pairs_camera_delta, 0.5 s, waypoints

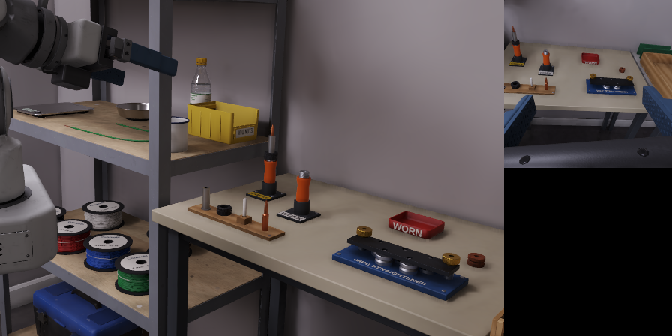R -149 -128 772, 69 15 70, 71 0 -70, 110. Base. Camera 449, 5 -97 -26

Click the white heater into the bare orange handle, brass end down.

position x=+58 y=+42 z=+67 rotation rx=-2.5 ry=-12.4 rz=+13.5 grip=-16 | base forward=+0 left=+0 turn_left=+0.0
